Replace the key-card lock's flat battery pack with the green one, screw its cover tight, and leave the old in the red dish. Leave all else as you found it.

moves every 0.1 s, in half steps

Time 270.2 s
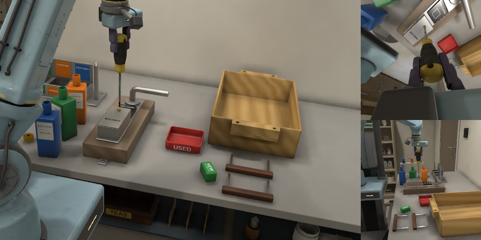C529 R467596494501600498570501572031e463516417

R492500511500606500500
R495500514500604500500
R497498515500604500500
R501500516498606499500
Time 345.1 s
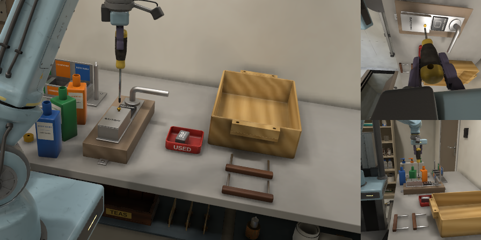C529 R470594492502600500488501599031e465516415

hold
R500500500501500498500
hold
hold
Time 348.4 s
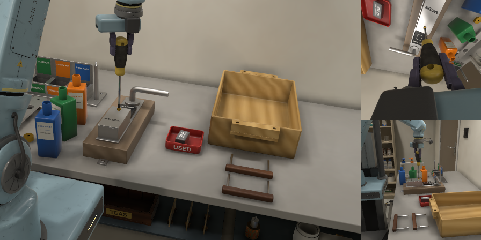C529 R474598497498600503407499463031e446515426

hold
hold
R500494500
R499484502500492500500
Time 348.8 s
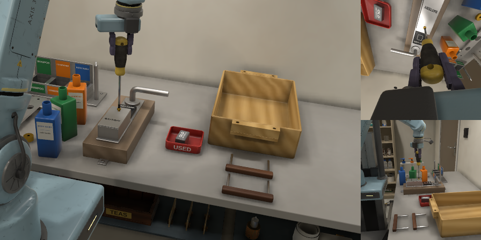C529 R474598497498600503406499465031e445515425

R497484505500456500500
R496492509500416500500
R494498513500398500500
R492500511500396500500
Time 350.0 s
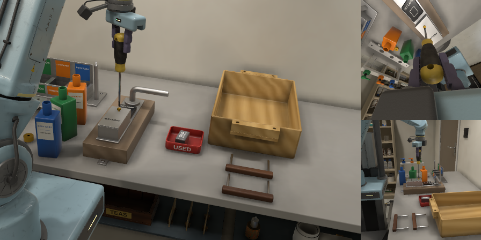C529 R467596499497600496582500443031e455517425

R492500487502388501500
R496500485500388500500
R498500486501390498500
R502500487502392501500
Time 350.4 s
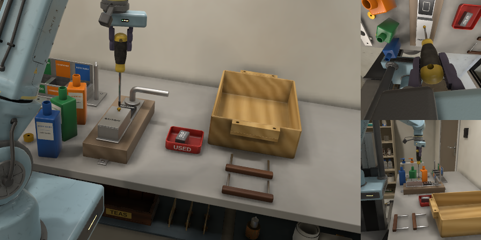C529 R466596496501600496597500524031e458516421

R505498486502396501500e507494483
R508500486500396500500
R508500489500396500500
R511500491500396500500
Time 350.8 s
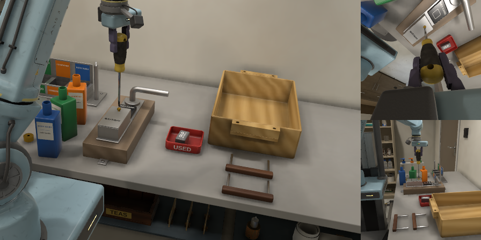C529 R467596493503600497551501586031e460515418

R512500494502396501500
R512500496502396501500
R514500500500396500500
R513500502500412500500
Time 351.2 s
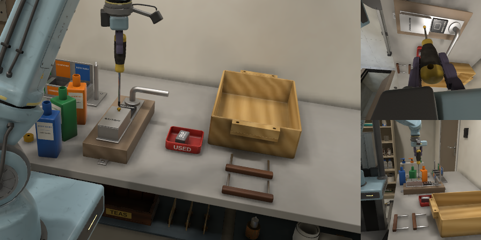C529 R470596492503600501473500596031e466516415

R507500500500454500500
hold
hold
hold
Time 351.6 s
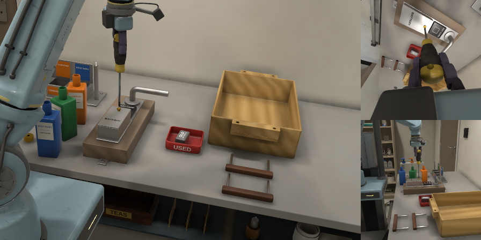C529 R471596492503600501454500589031e468516415

R500512500
R497522500500506503500
R493516500499542502500
R488508499500584500500
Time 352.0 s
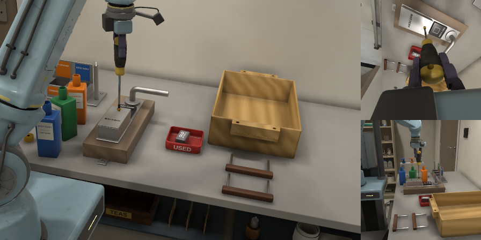C529 R471598492502600501467500594031e467517416

R484508501500602500500
R485508504499606502500
R487508508499606502500
R489508509499606502500
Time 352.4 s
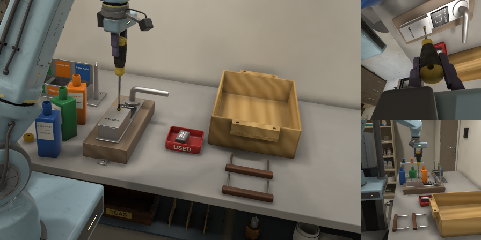C529 R468598493503600498543501590031e461515418

R490508510500608500500
R492508514500610500500
R496506517499612502500
R498506516499610502500
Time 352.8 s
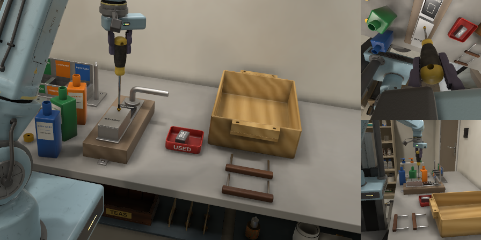C529 R466598496501600495595501531031e457516422

R501506516500612500500
R504506515500610500500
R508506513500612500500
R511506513500612500500
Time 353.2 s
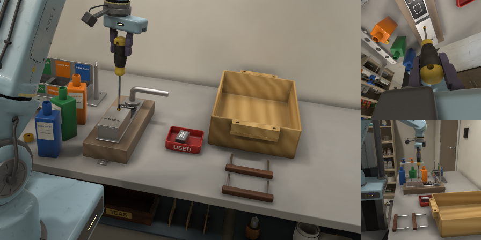C529 R467598499498600496587500450031e455517425

R513506509500612500500
R514506508499610502500
R517506504500612500500
R514506500500612500500
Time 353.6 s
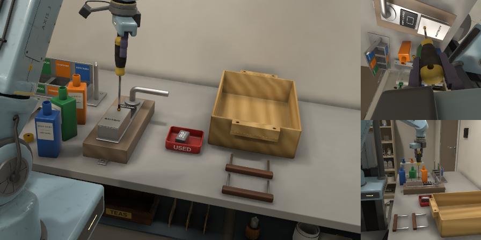C529 R470598500495600498520499402031e452517427

R514506498500612500500
R513506495500610500500
R513506492499610502500
R510506490499610502500
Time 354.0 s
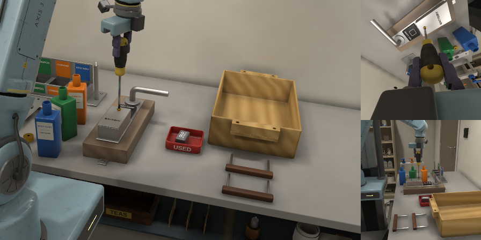C529 R473598499496600501442499419031e448516427

R506506487497610500500
R504500491498584499500
R502488494500540500500
R500482500502488501500
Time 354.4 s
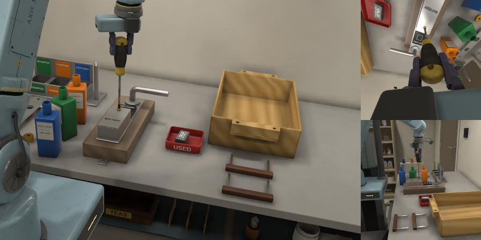C529 R474598497497600503407498464031e445515426

R497488508502436501500
R495496514500404500500
R492500511500396500500
R489500509500396500500
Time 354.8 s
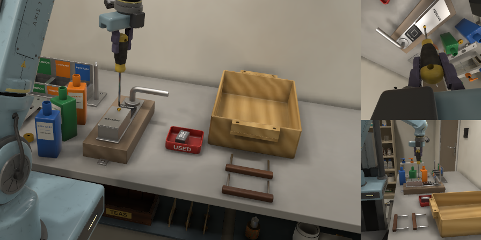C529 R473596499495600501444498417031e448516426

R488500506502392501500
R487500505502392501500e509504501
R486498502503392500500
R483500500501390498500
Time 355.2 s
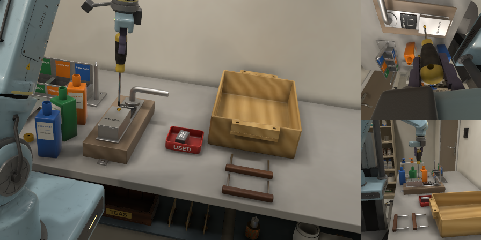C529 R470596500495600498524500403031e451517427

R486500495500390500500
R489500492500390500500
R490500490502390501500
R491500489502388501500
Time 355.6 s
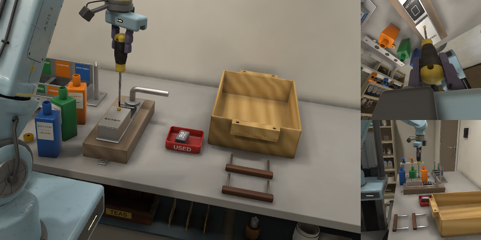C529 R467596499497600496588501452031e454516425

R493500485501390498500
R496500485501390498500
R499498484502390501500
R503500485502394501500
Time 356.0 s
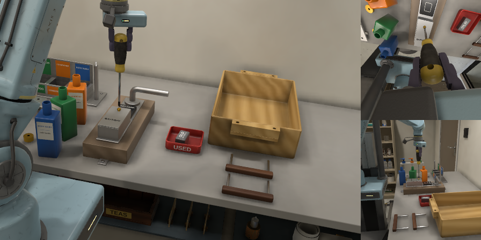C529 R466596496500600496594501533031e457516421

R506500487500396500500
R508500489500396500500
R511500491502394501500
R511500491502394501500
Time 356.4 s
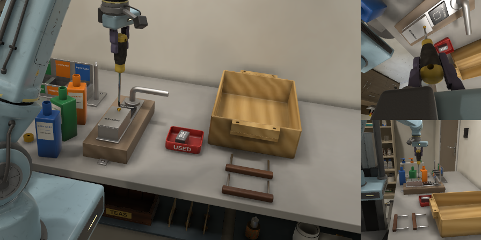C529 R468596493502600498542501591031e460515418

R513500495500396500500
R514500498500396500500
R514500500502398501500
R509500501502432501500
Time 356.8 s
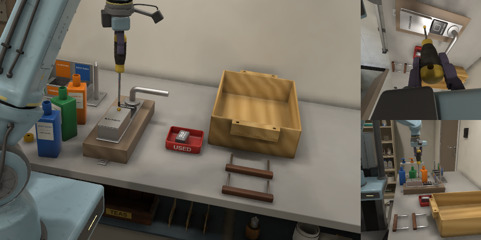C529 R471596492502600501465500594031e466516415

R504500501500474500500
hold
R500500500500500500500
hold
R498510499
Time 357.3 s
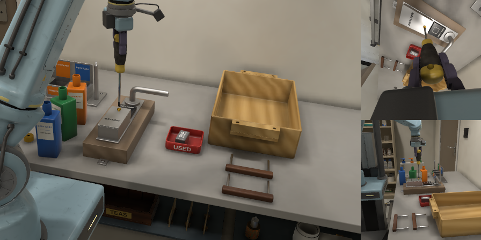C529 R471596493502600501454500589031e467517415

R498520499500502500500
R496518499500536500500
R488508499500578500500
R486508502497602500500
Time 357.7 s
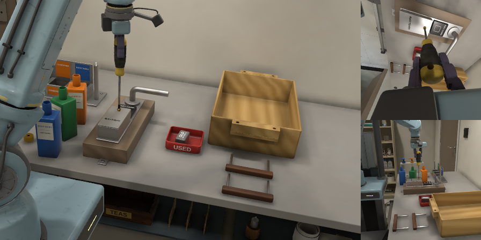C529 R470598492503600501481500598031e465516416

R487508505497604500500
R487508505500606500500
R487508508500608500500
R490508510500606500500
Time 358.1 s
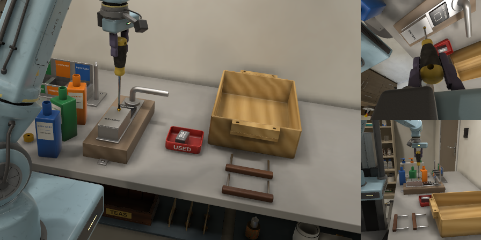C529 R467598493503600498557501582031e460515419

R492506514499610502500
R495506514499610502500
R498506516500610500500
R501506516500612500500
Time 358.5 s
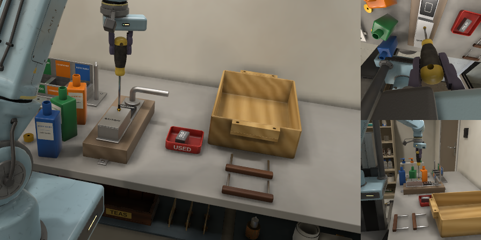C529 R466598496500600496599501514031e456516423

R504506515499610502500
R507506515500612500500
R508506513498612499500
R512506511499612502500
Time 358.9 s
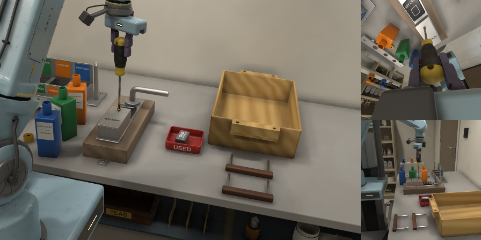C529 R467599499497600496577500437031e454517426

R514506508499612502500
R514506505500610500500
R513506502498612499500
R514506498500612500500e478496507
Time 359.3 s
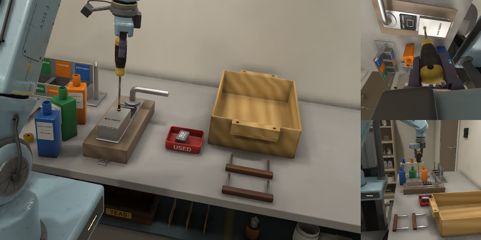C529 R470599500495600499504499400031e451517427

R513506495500612500500
R513506492499612502500
R511506491499612502500
R506506487497610500500
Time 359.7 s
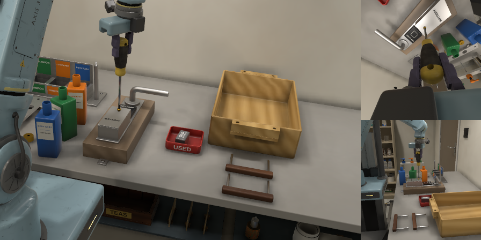C529 R473599498496600502428498430031e446516427

R503502490498590499500
R502490494500550500500
R500482500499498502500
R497486508502444501500
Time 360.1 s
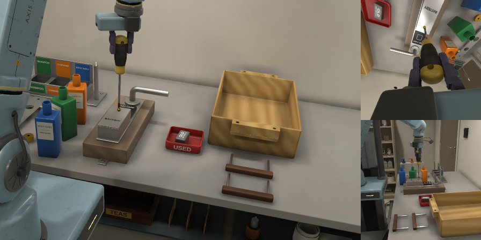C529 R474597497497600502408498460031e444515426

R495496511502408501500
R492500511502396501500
R490500510501398498500
R489500509501394498500
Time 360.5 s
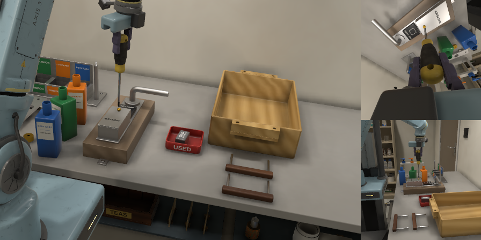C529 R472596499495600501458499409031e448516427

R487500505502390501500
R486498502502388501500
R486498500500390500500
R485500497500392500500
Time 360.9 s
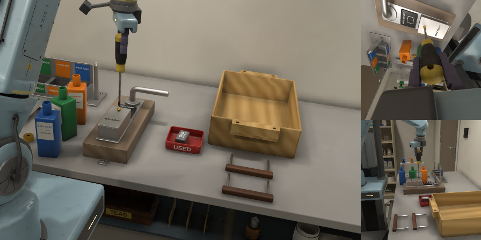C529 R469596500495600497540499408031e452516427

R486500492502392501500
R488500489503390500500
R491500489503388500500
R492500487500388500500
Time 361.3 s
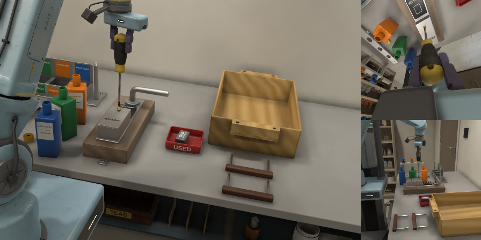C529 R466596498498600496595501468031e454516424

R498500486500392500500
R500500486500394500500
R503500485502394501500
R505498486502394501500
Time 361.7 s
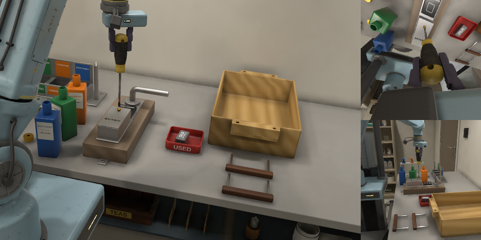C529 R466596495501600496588501547031e457515421

R506498487503394500500
R509500491503396500500
R511500491500394500500e514500488
R513500495500396500500
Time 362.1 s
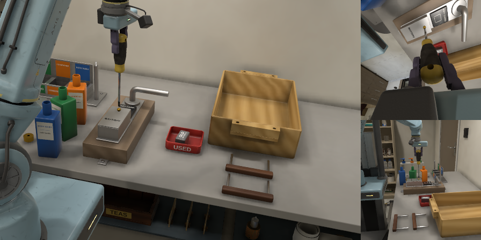C529 R468596493503600499527501596031e461515417

R514500498502396501500
R516500499502396501500
R512500501500424500500
R504500501500464500500
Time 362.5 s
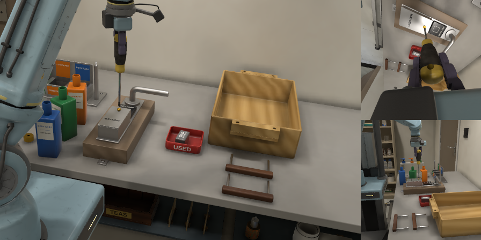C529 R471596492502600501457500590031e466516415

R500500500
hold
hold
R500508500
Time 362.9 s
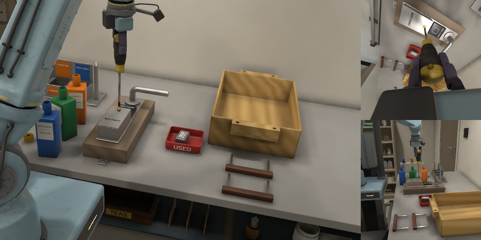C529 R471596492502600502454499589031e466516415

R500520500
R496520499498528499500
R490508497498570499500
R486508500498598499500
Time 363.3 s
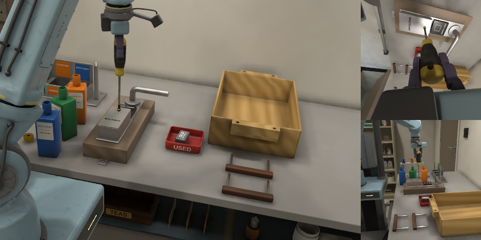C529 R470599492503600501486500599031e465516416

R486508502499606502500
R487508505499608502500
R487508508498606499500
R489508512498608499500
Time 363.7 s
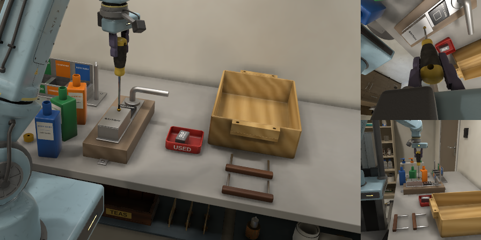C529 R467599494503600497561501579031e459515419

R494508513500608500500
R495508514500612500500
R498508516500610500500
R501508516500610500500
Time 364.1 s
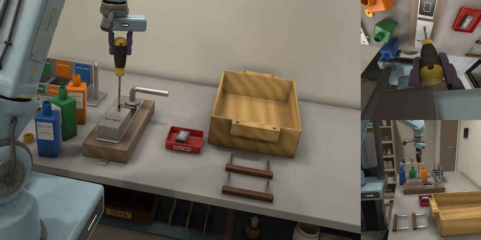C529 R466599496500600495600501508031e456516423

R504508515500610500500
R507508515500612500500
R510508514500612500500
R512508511500612500500
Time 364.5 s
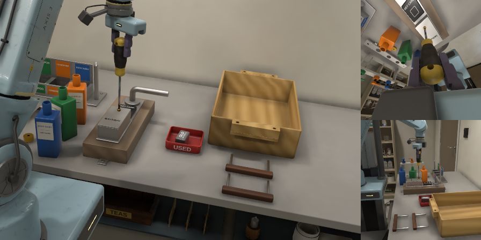C529 R467599499497600496573500431031e453517426

R514508508500610500500
R515508506500612500500
R515508503498612499500
R516508499498614499500e478500507
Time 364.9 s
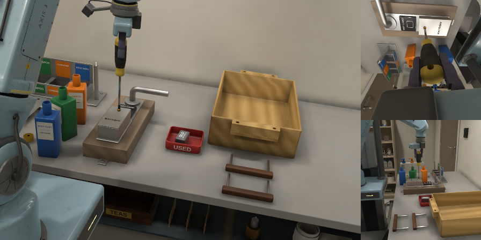C529 R470599500495600499498499400031e450517428

R515508496500612500500e478498504
R513508492500610500500e479496502
R511508491498612499500
R508508489498610499500
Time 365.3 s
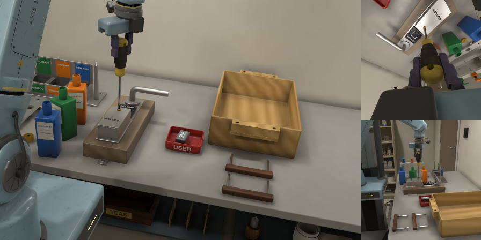C529 R473599498496600502424499435031e446516428

R506504487498596499500
R503494492500558500500
R501484498499512502500
R498484506500456500500
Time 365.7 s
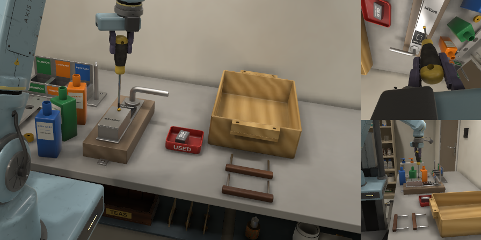C529 R474597497497600502409498458031e443515427

R496494512500414500500
R494500513500396500500
R490500510502396501500
R487498508502394501500
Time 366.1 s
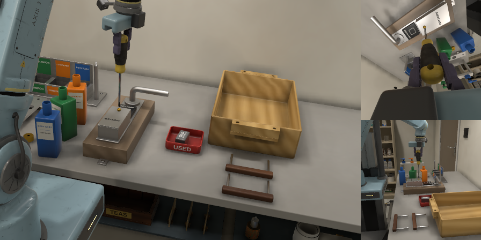C529 R472597500495600500464498407031e447516427

R487500505500392500500
R486500502500390500500
R486500500502390501500
R485500497502390501500
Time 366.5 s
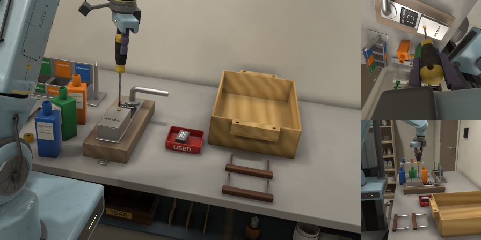C529 R469597500496600497545499411031e451517427

R486500495502392501500
R489498492500390500500
R491500489500390500500
R492500487502392501500
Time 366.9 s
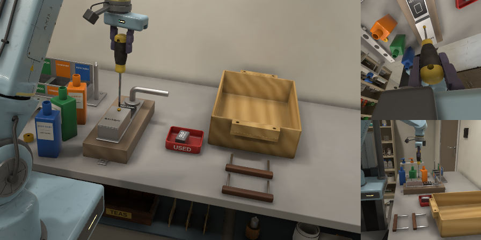C529 R466597498498600495596500474031e453516425

R496500485502390501500
R499500484503390500500
R500500486503394500500
R505498486500394500500
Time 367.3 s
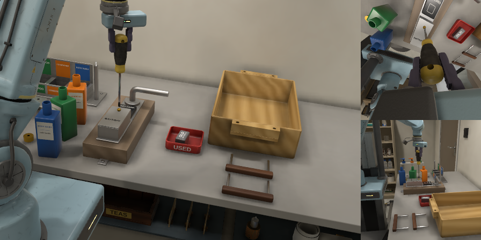C529 R466597495501600496585501552031e456515421

R508500489500396500500
R510500490500396500500
R511500491500396500500e512498486
R512500494502394501500
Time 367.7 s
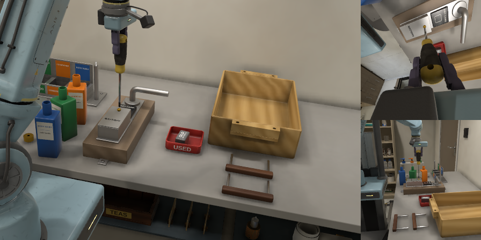C529 R469597493503600499522501598031e459515418

R512500496502396501500
R516500499500394500500
R512500501500416500500
R506500502500456500500
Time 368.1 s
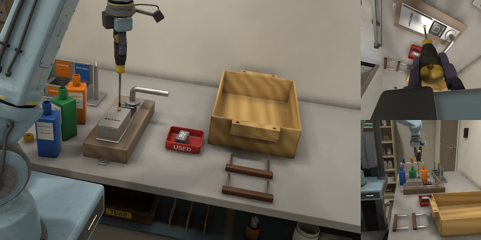C529 R471597492503600501456500590031e465515415

R500500500
hold
hold
R501512498
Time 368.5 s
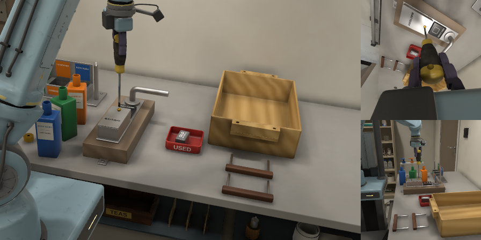C529 R471597492503600501454500589031e465516415

R500522500499508502500
R496516499499544502500
R488508499500584500500
R484506501498602499500
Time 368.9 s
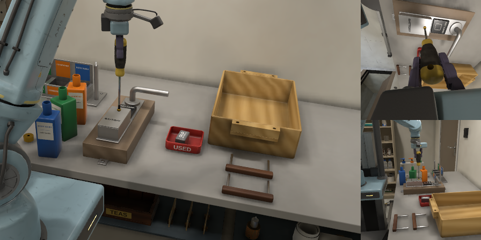C529 R470599492503600500495500600031e463515417

R485506504498606499500
R488506506500606500500
R489506509500608500500
R491506513500608500500
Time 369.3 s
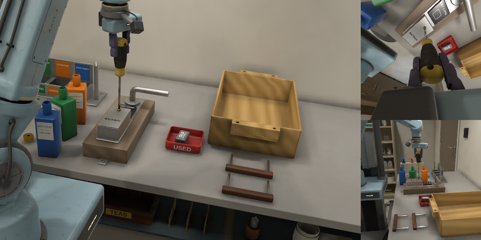C529 R467599494502600497568501574031e458515420

R492506514500610500500
R497506515500612500500
R498506516500612500500
R501506516498610499500
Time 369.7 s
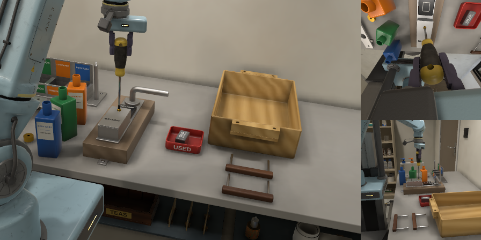C529 R466599497499600495600501499031e455516424

R504506515498610499500
R508506513500610500500
R511506513500614500500
R512506511498612499500
